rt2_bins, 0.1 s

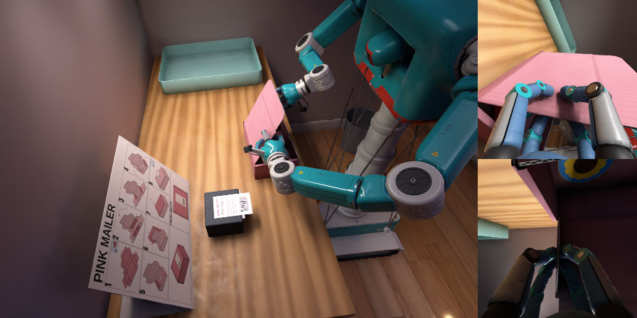R 458 -71 147, 87 -5 -50, 41 66 63, 1, tips 0 -7 123, 8 0 123, 0 8 123, -7 0 122. L 490 111 158, 7 -96 -26, 33 -23 92, 9, tips 0 14 119, 15 0 120, 0 -8 120, -9 0 117. Base. Camera 605 751 795, -2 -66 -75, -99 9 -6

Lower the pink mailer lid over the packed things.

0 125 128 121 128 116 130 255 128 128 128 128 128 128 128 129 128 128 128 128 123 128 124 130 113 126 255 128 128 128 128 128 128 128 128 128 128 128 128 128 128 128
